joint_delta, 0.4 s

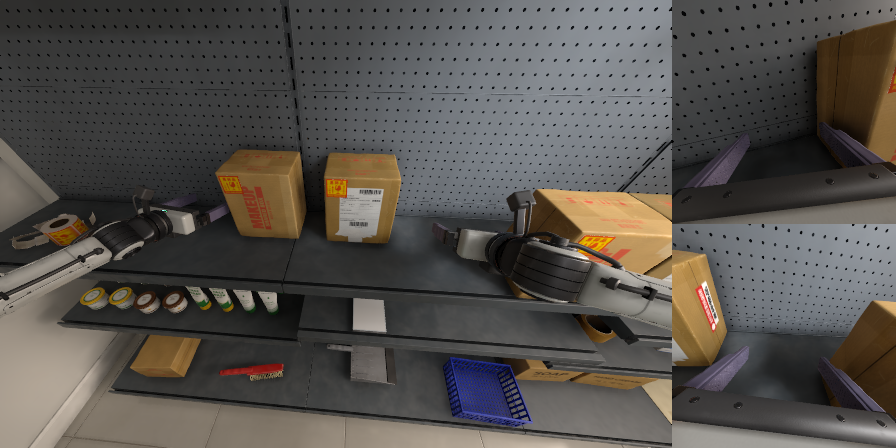R joints 71 62 -85 128 19 -74 -96, 564 -270 1005, 84 -11 -53, -13 -99 0, 128. L joints 36 67 -49 87 27 -9 -134, 676 423 976, 94 -15 -29, -15 -99 0, 128. Torso joints 393. Base. Head 5 41. Camera 156 7 1370, 75 6 -66, 8 -100 0

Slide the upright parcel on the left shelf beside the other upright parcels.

R500501500500500502500500 L520429511477459456497500 E500499
